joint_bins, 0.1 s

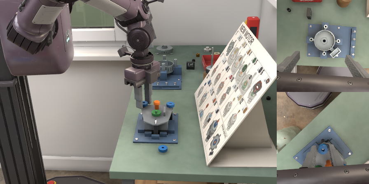R joints -38 136 38 130 -60 20 -152, 380 -214 70, 0 0 -100, 69 72 0, 30. L joints 142 47 -125 131 -66 13 -19, 429 167 146, 29 -5 -95, -16 -99 0, 110. Torso joints 630. Base. Camera 363 -1192 571, 0 90 -43, 100 -2 -4

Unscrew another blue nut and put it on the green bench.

125 126 131 128 125 126 149 91 127 128 128 128 128 127 128 255 129 128 128 128
